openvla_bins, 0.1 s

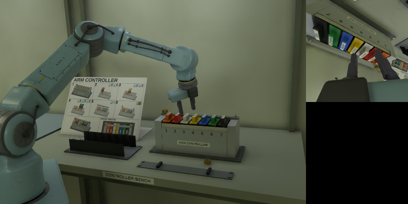R 144 18 1160, 20 85 48, -92 33 -19, 38. Camera 482, -5 -97 -23

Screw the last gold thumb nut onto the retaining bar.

136 130 116 142 153 141 136
